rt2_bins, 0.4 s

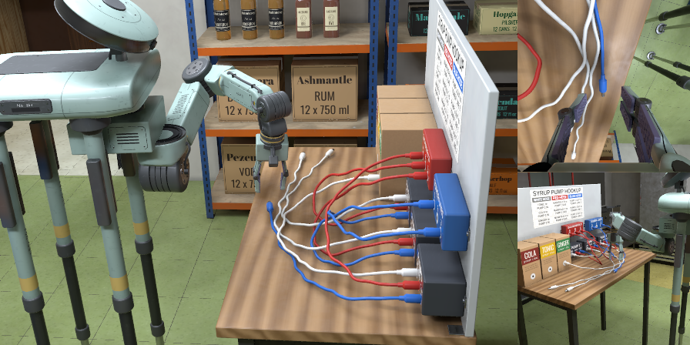R 495 84 92, -9 20 -97, -99 -8 7, 56. Base. Camera 581 -1541 889, -6 90 -42, 100 5 -5

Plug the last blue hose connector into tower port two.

0 128 130 113 129 127 131 136 128 128 128
